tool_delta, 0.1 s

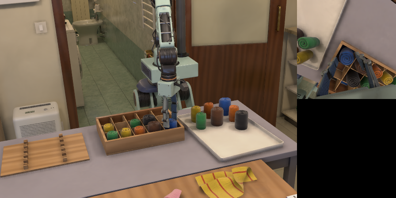R 57 712 1460, 1 100 0, -48 0 -88, 68. Base. Camera 801, -2 39 92, 100 5 0

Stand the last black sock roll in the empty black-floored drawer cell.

R504497481500500500506 B500500500
